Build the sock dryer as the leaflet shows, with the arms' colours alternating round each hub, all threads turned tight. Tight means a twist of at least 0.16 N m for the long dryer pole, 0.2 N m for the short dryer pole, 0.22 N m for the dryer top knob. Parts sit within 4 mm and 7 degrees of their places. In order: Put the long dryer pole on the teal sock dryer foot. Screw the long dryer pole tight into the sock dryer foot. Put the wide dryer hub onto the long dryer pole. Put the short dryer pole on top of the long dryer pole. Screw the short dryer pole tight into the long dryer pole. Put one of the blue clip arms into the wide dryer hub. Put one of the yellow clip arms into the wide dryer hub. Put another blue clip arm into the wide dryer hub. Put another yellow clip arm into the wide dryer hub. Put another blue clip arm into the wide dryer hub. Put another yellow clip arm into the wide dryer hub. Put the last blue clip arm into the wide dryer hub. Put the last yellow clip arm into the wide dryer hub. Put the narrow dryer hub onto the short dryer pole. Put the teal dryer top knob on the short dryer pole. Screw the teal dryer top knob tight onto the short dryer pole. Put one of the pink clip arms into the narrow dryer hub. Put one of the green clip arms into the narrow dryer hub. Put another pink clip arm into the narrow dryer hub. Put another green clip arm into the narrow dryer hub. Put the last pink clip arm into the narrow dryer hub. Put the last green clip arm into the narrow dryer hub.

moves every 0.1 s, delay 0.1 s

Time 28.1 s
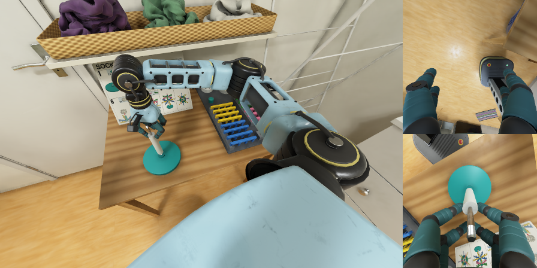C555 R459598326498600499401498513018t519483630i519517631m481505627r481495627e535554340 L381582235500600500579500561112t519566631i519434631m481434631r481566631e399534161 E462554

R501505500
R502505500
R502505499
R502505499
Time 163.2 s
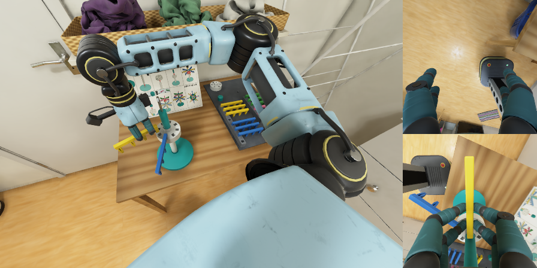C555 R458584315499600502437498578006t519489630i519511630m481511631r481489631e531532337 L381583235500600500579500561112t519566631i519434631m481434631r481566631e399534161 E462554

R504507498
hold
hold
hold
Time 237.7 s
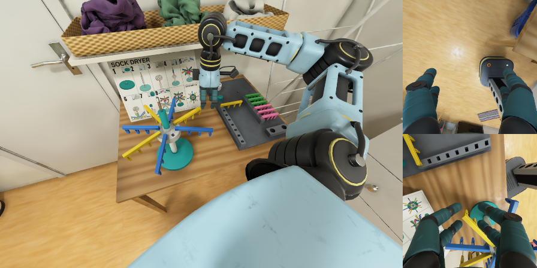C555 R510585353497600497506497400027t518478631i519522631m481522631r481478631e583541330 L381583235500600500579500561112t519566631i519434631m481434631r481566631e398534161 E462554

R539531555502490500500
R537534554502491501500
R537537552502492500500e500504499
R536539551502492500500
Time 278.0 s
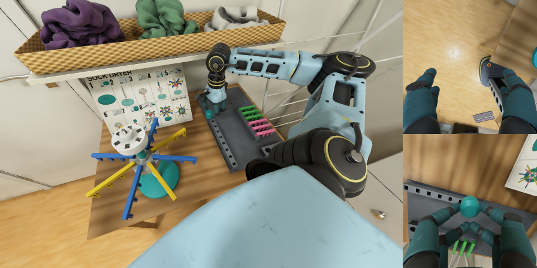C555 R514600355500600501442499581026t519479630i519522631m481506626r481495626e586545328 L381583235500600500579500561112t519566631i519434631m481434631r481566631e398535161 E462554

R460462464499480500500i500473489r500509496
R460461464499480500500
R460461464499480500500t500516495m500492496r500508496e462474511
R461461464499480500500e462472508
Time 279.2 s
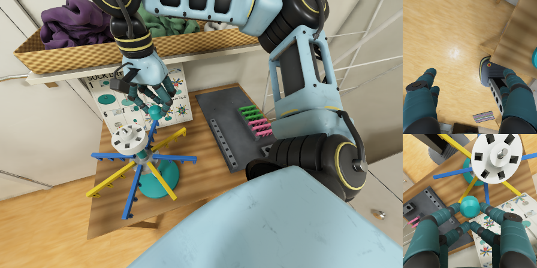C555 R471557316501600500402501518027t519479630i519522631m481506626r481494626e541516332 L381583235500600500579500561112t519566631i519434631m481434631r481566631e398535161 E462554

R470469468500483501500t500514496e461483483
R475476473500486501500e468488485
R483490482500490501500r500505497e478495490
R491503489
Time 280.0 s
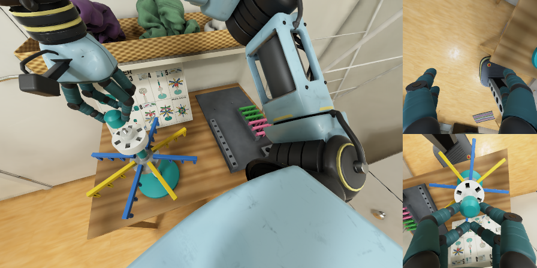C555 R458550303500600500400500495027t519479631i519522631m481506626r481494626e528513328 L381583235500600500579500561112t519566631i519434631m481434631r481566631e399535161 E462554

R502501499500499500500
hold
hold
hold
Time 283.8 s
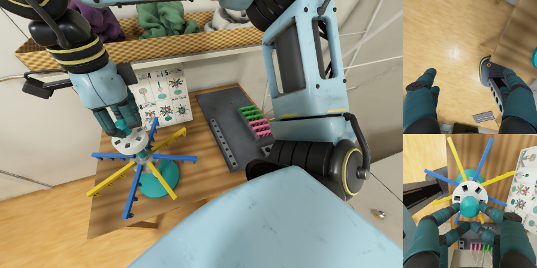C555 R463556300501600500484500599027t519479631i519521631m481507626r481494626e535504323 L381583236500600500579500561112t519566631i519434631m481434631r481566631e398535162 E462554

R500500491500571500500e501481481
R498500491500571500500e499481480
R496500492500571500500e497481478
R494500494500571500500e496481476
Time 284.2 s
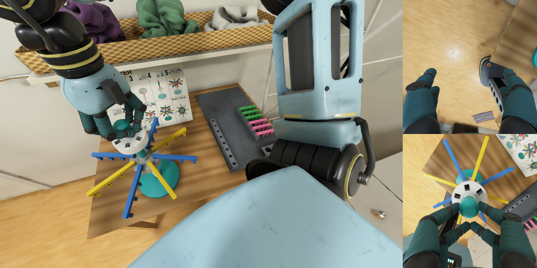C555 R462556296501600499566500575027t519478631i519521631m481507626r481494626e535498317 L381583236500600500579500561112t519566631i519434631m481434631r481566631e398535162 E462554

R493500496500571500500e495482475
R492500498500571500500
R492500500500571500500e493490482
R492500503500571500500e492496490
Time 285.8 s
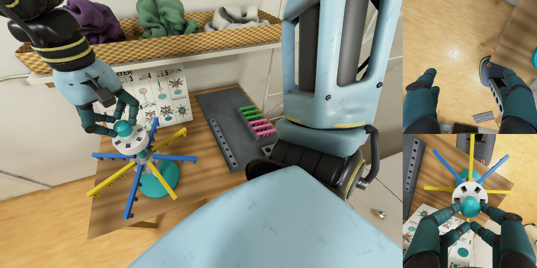C555 R456557302498600500428499430027t519480631i519522631m481507626r481494626e533492308 L381583236500600500579500561112t519566631i519434631m481434631r481566631e399535161 E462554

hold
hold
R502500500501497500500t500509497i500483494m500497498r500503498
R501500499501492500500t500503499i500494498m500499499r500501499
R500500498500483500500t500499500i500501500m500501500r500499500
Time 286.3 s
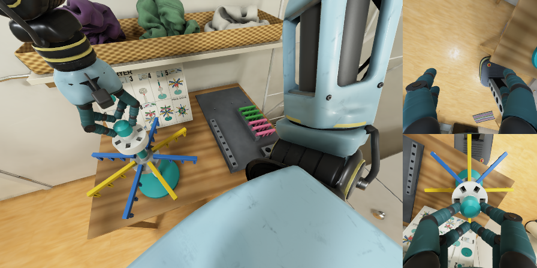C555 R456557302498600500428499431027t519479631i519523631m481507626r481494626e533492308 L381583236500600500579500561112t519566631i519434631m481434631r481566631e399535161 E462554

R499500497500473500500t500497500i500503500m500503500r500497500
R499500495500457500500t500495500i500504500m500505501r500495501
R499499492500444500500t500492500i500506500m500514503r500485503
R500499491500436500500t500495500m500515504r500484504
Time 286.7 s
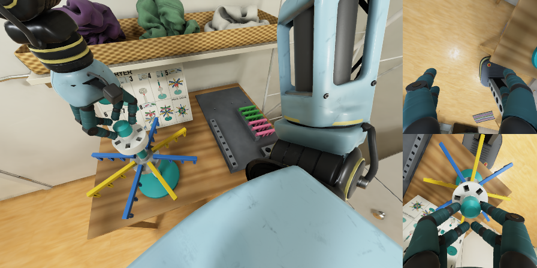C555 R455557301498600500451499413034t519476631i519526631m481510626r481491626e532494311 L381583235500600500579500561112t519566631i519434631m481434631r481566631e398535161 E462554

R501499490500434500500t500498501i500501500m500514504r500486504
R503500491500433500500t500501500i500499500r500491502
R505500491500433500500m500505501e496514513
R507500493500433500500r500497501
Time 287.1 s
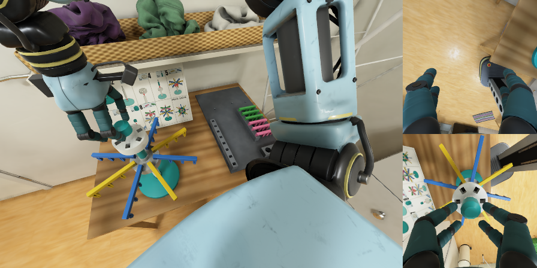C555 R455556298499600499529499404042t519471631i519529631m481525631r481475630e530500317 L381583235500600500579500561112t519566631i519434631m481434631r481566631e399535161 E462554

R508499493500433501500i500499500m500502500
R509499495500433501500
R511499497500433500500r500499500
R511500499500433500500e499515512
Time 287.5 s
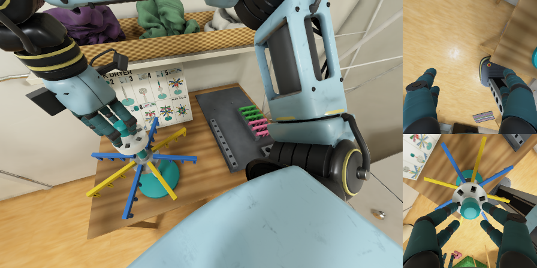C555 R457556295500600499594500466040t519472631i519528631m481528631r481472631e529507324 L381583235500600500579500561112t519566631i519434631m481434631r481566631e399535161 E462554

R511500500500433500500e500515511
R511500502500433500500e500515511
R510500504500433500500e500517512
R509499506500433500500e499517511
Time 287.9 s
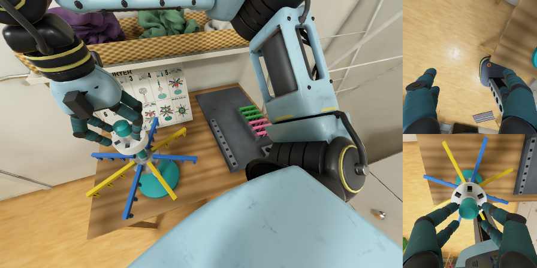C555 R460556295501600499593499537040t519472631i519528631m481528631r481472631e529511327 L381583235500600500579500561112t519566631i519434631m481434631r481566631e399535161 E462554

R508500508500433500500e499517510
R506500509500433500500e498517509
R504500509500433500500e497517509
R502500509500433500500e499510505
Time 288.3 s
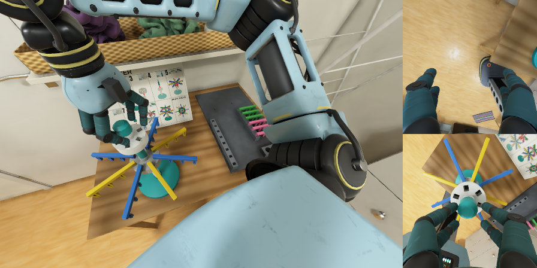C555 R463556298501600500525499597040t519472631i519528631m481528631r481472631e529518331 L381583235500600500579500561112t519566631i519434631m481434631r481566631e399535161 E462554

R500500509500433500500e500505503
R499499509500433500500e499503501
R497499508500433500500e499501500
R495500507500433500500e496504501
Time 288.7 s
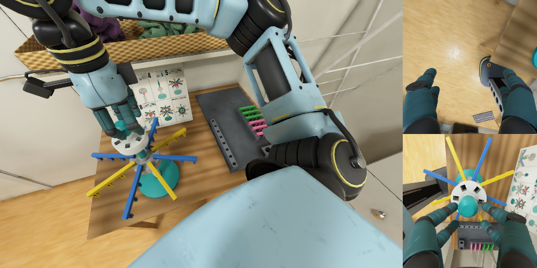C555 R462556301501600501455500589040t519472631i519528631m481528631r481472631e529520332 L381583235500600500579500561112t519566631i519434631m481434631r481566631e399535161 E462554

R493500505500433500500e496500499
R492500503500433501500e494502499
R493500501500437501500e493505500
R496499500500456501500
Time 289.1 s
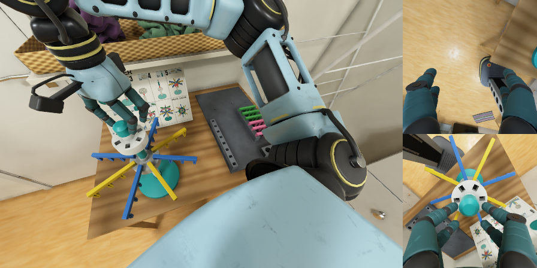C555 R460556303500600501404500527040t519472631i519528631m481528631r481472631e528520332 L381583235500600500579500561112t519566631i519434631m481434631r481566631e399535161 E462554

R499499500500478500500
hold
R501500500
hold
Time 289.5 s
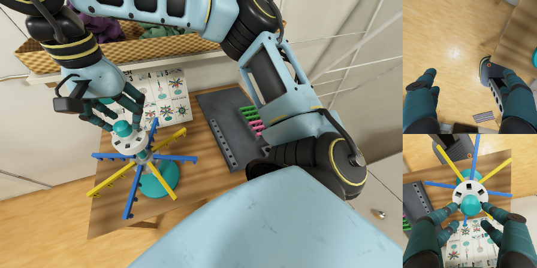C555 R458556304499600501401499488040t519472631i519528631m481528631r481472631e527522332 L381583235500600500579500561112t519566631i519434631m481434631r481566631e399535161 E462554

Rt500505500i500494500m500495500r500506500
R502500499t500510500i500490500r500510500
R502500499500502500500t500504500i500495500m500495500r500505500
R502500499500504500500t500499500i500500499m500495500r500505500
R502500499500507501500i500500499m500495500r500503500
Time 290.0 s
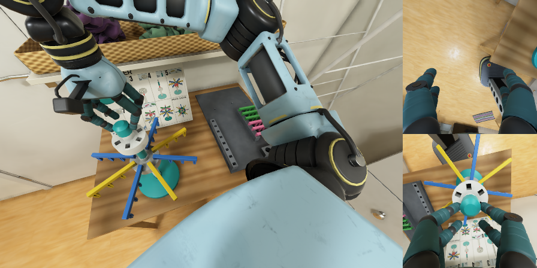C555 R458556304499600501401499489030t519478631i519524632m481524631r481479631e526522332 L381583235500600500579500561112t519566631i519434631m481434631r481566631e399535161 E462554

R503500499500512501500t500501500i500497500m500499500r500501500
R504499500500517500500t500513496i500480494m500483494r500517493
R506499500500526500500t500524490i500464483m500468483r500533482
R507499499500535500500t500530485i500457473m500463475r500538474
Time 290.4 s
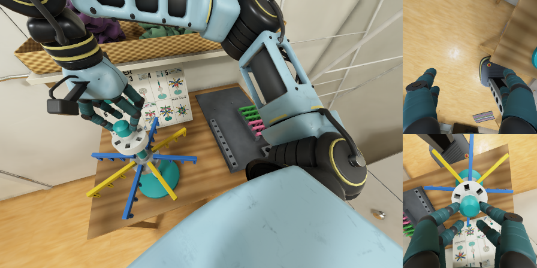C555 R459557303499600501400499506027t519478630i519521631m481513629r481488628e527521332 L381583235500600500579500561112t519566631i519434631m481434631r481566631e399535161 E462554

R509499497500548500500t500526488i500461477m500478485r500522485e509488497
R510498495500560500500t500523490i500465481m500483489r500517489e510484495
R510498493500567500500t500521492i500468484m500485492r500515492e510483493
R509498491500570500500t500520493i500469485m500487493r500513493e509483492
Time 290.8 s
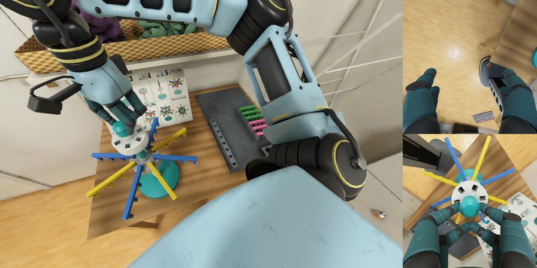C555 R461557302500600502422499562025t519479630i519521631m481506625r481496625e531516331 L381583235500600500579500561112t519566631i519434631m481434631r481566631e399535161 E462554

R507499490500570501500t500519493i500470486e507483491
R504499489500571501500t500518493i500471487m500488494r500511494e505482490
R502499489500571501500i500473487m500489494e503482489
R500498489499571501500t500517494i500473488m500490495r500510495e501482487
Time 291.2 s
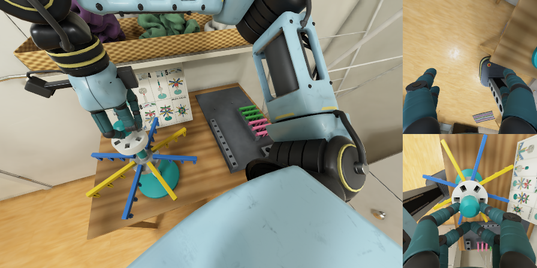C555 R463557299501600502486499599025t519479630i519521631m481506626r481495625e533512328 L381583235500600500579500561112t519566631i519434631m481434631r481566631e398535161 E462554

R497498490499570501500i500474488r500509495e500481485
R495498491500570501500t500516494m500491495e499481483
R493499493500570500500i500475489e498481482
R492499495500571500500r500509496e497482481
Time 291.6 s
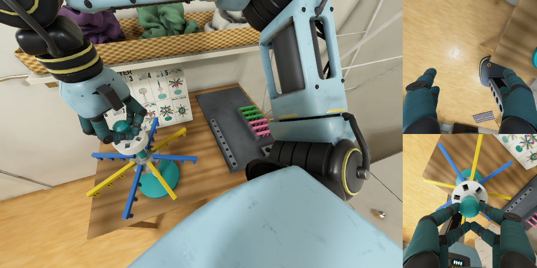C555 R462557296501600500566499575026t519479630i519521631m481506626r481495626e533505323 L381583235500600500579500561112t519566631i519434631m481434631r481566631e398535161 E462554

R491499497500571501500e497482480
R491499499500571501500e497483480
R491499502500570501500e497483479
R491498504500570500500e496484478
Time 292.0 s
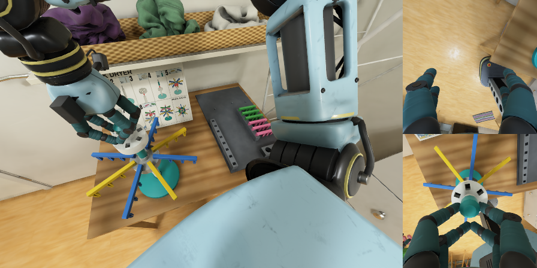C555 R458557294501600499600499497026t519479630i519521631m481507626r481495626e532498316 L381583235500600500579500561112t519566631i519434631m481434631r481566631e398535162 E462554

R492498506500570500500t500515495m500492496r500508496e497485477
R494498508501570500500
R496498510501570501500e498491486
R498498511501570501500e499497495
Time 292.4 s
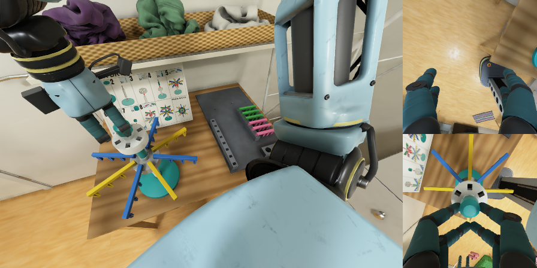C555 R455557296500600498563499422026t519479630i519521631m481507626r481495626e531493308 L381583235500600500579500561112t519566631i519434631m481434631r481566631e399535161 E462554

R500499511500571501500i500476490r500507496e500501503
R503499511500571500500e501502504
R505499511500570500500m500493496e503500501
R507499509500566500500e504500501
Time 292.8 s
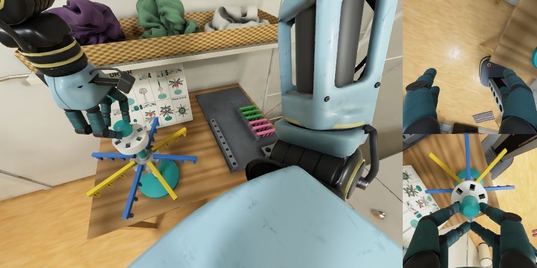C555 R454557300498600500470499405026t519479630i519521631m481507626r481495626e531492308 L381583235500600500579500561112t519566631i519434631m481434631r481566631e399535161 E462554

R506498506500546500500e503500501
R504498503500523500500m500492496
hold
R502498500500501500500
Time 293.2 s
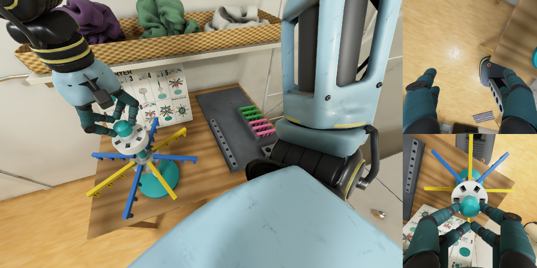C555 R455557302498600500427499431026t519479630i519521631m481507626r481495626e532492308 L381583235500600500579500561112t519566631i519434631m481434631r481566631e399535161 E462554

hold
Rt500512497i500481493m500494497r500506497
R502498500500497500500t500504499i500493498m500498499r500502499
R501499499500493500500t500499500i500501500m500501500r500499500
R500499498500483500500t500497500i500503500m500503500r500497500
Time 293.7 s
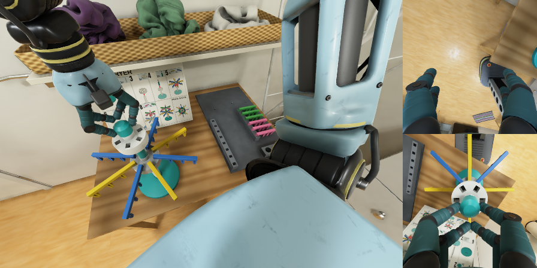C555 R455557302498600501427499431027t519478631i519522631m481507626r481495626e533492308 L381583235500600500579500561112t519566631i519434631m481434631r481566631e399535161 E462554

R499499496500473500500t500495500i500504500m500505501r500495501
R498499493500457499500t500492500i500506500m500514503r500485503
R499500491500444499500t500496500m500515504r500483504
R500500490500436500500t500499500i500502499m500513503r500485503
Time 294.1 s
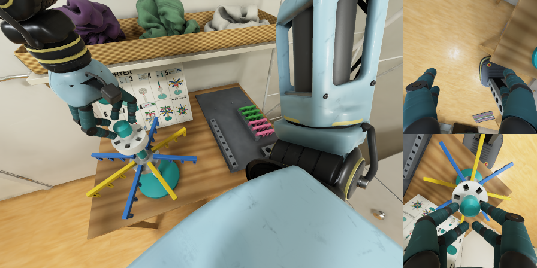C555 R454556301498600500451500413037t519473631i519526631m481513627r481489627e531494311 L381583235500600500579500561112t519566631i519434631m481434631r481566631e398535161 E462554

R501500490500434500500i500500499m500508502r500490502
R504499489500433500500i500499500m500505501e495514514
R506499489500433500500r500497501e495513513
R508499491500433500500e497514513
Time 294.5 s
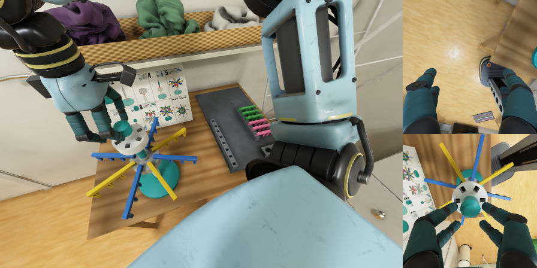C555 R454556297499600500529500404040t519472631i519528631m481526631r481474630e529500317 L381583235500600500579500561112t519566631i519434631m481434631r481566631e399535161 E462554

R509500493500433500500e498515514
R511500495500433500500m500501500r500499500e499516514
R512500496500433500500e499516514
R512499498500433500500e500516514
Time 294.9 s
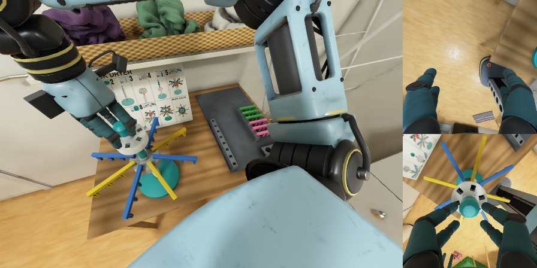C555 R457556295500600499590500457040t519472631i519528631m481527631r481473631e529505322 L381583235500600500579500561112t519566631i519434631m481434631r481566631e399535161 E462554

R512500500500433499500e500516513
R511500503500434499500
R511500505500433500500
R510500507500433500500
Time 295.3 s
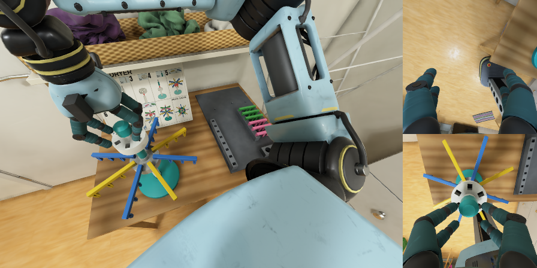C555 R460556294501600500593499537040t519472631i519528631m481528631r481472631e529511327 L381583235500600500579500561112t519566631i519434631m481434631r481566631e398535161 E462554

R508500508500433500500
R506500509500433500500e499516509
R504499510500433500500e499515508
R502499510500433500500e499512506
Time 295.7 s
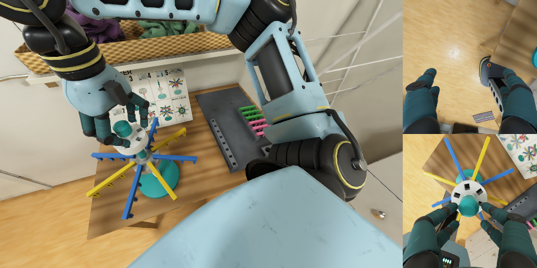C555 R463556297501600500535499594040t519472631i519528631m481528631r481472631e529517331 L381583235500600500579500561112t519566631i519434631m481434631r481566631e398535161 E462554

R500500510501433500500e500506503
R498500509501433500500e499503501
R496500509501433500500e499499499
R494500507500433499500e496503500
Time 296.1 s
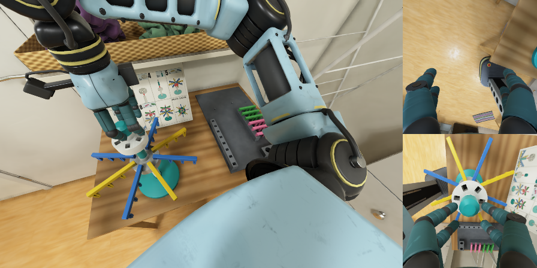C555 R463556301500600501455499589040t519472631i519528631m481528631r481472631e530520332 L381583235500600500579500561112t519566631i519434631m481434631r481566631e399535161 E462554

R493500506500433500500e495501499
R492500503500433500500e493502499
R492499502500437500500e492504499
R495499501500456500500e493505500
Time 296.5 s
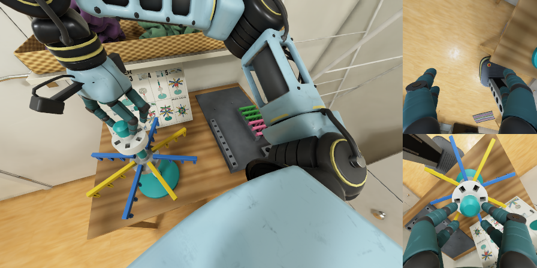C555 R460556303499600501404499527040t519472631i519528631m481528631r481472631e528521332 L381583235500600500579500561112t519566631i519434631m481434631r481566631e399535161 E462554

R498499500500477500500
hold
hold
hold
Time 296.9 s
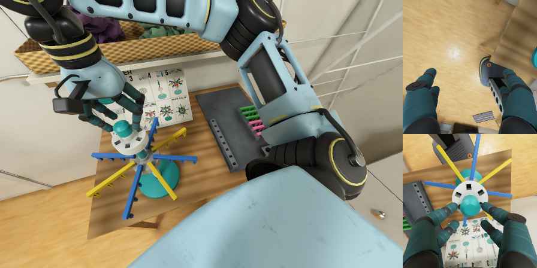C555 R458556303499600501401499488040t519472631i519528631m481528631r481472631e526522332 L381583235500600500579500561112t519566631i519434631m481434631r481566631e399535161 E462554

R501500499500502501500t500505500i500495500m500494500r500506500
R501501499500503500500t500510500m500490500r500510500
R502501500500505500500t500507500i500495500m500495500r500505500
R503500500500507500500t500501500i500495500m500495500r500505500
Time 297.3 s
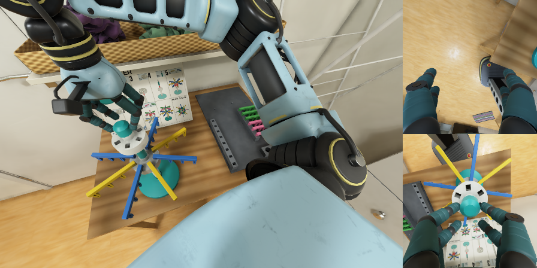C555 R458557303499600501400499491030t519478631i519524631m481521631r481479631e526522332 L381583235500600500579500561112t519566631i519434631m481434631r481566631e398535161 E462554

R503500500500512501500t500505499i500491498m500492498r500507498
R504500500500517500500t500517494i500474490m500476490r500524490
R505500499500526500500t500527487i500462479m500464479r500536479
R507499499500535500500i500462479m500471482r500529482
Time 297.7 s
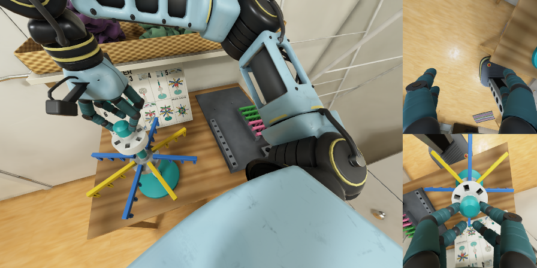C555 R459557303499600501400499506026t519479631i519522631m481507626r481493626e527522332 L381583235500600500579500561112t519566631i519434631m481434631r481566631e399535161 E462554

R509499497500548500500t500525490i500465482m500481489r500519489e509488497
R510498495500559500500t500522492i500468485m500485492r500516492e511484495
R509498493500567500500t500520492i500470486m500487493r500514493e510483494
R508499492500570500500t500519493i500472488m500488494r500512494e508484493
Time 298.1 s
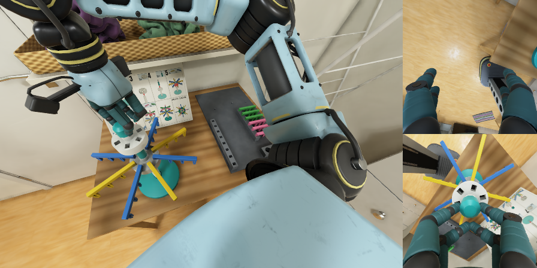C555 R462557302500600501428499570026t519480630i519521631m481505626r481495626e531516331 L381583235500600500579500561112t519566631i519434631m481434631r481566631e398535161 E462554

R507499490500571501500t500517494i500474489m500490495r500509495e507483492
R505499489500571501500t500516495i500476491m500492496r500508496e506482490
R502499489500571501500t500515495i500478492m500493497r500507497e504482488
R500499489499571500500t500514495m500494497r500506497e502482486
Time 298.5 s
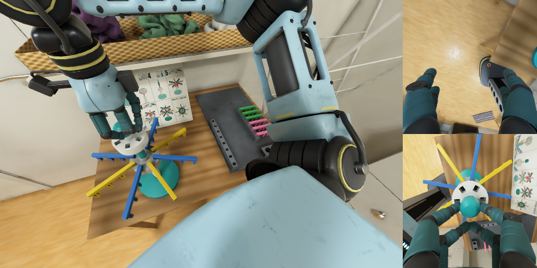C555 R463557299501600501497499600026t519480631i519522631m481506626r481494626e532512328 L381583235500600500579500561112t519566631i519434631m481434631r481566631e398535161 E462554

R497499490499571501500t500514496i500479493m500495498r500505498e500482485
R495499491500570501500t500513496i500480493r500504498e499481484
R494499493500570500500i500481493m500496498e497481483
R493499494500570500500t500512497i500482494m500497499r500503499e497481482
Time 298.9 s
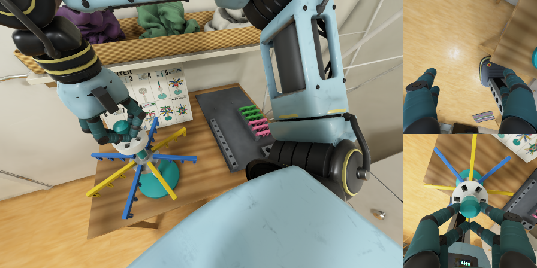C555 R461557295501600500574499567026t519479631i519522631m481506627r481494627e533505323 L381583235500600500579500561112t519566631i519434631m481434631r481566631e398535161 E462554

R491499497500571501500r500502499e497482481
R491499499500571501500t500511496i500483494m500498499e497483479
R491499501500571501500t500510497i500484495m500499500r500501500e497484479
R491499503500570500500i500485495m500501500r500499500e496484478
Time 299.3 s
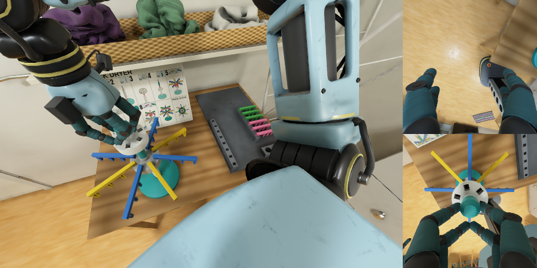C555 R458557294500600499599500486027t519479631i519522631m481506627r481493627e532498316 L381583235500600500579500561112t519566631i519434631m481434631r481566631e399535161 E462554

R493499506500570500500t500509497i500486496e497485478
R494499508500570500500
R496499509500571501500m500499500r500501500e498492486
R498499510500571501500t500511497i500484495m500498499r500502499e499497495
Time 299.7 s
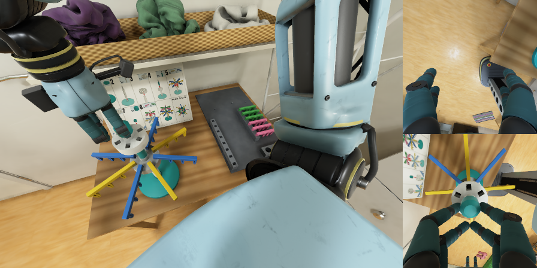C555 R455557296500600499554499416027t518479631i519522631m481508627r481492627e531493309 L381583235500600500579500561112t519566631i519434631m481434631r481566631e399535161 E462554

R500499510500571500500i500483494m500497499r500503499e500501502
R502499510500570500500e501502504
R505499510500570500500e503499500
R506499509500566500500t500510497i499484495m500499500r500501500
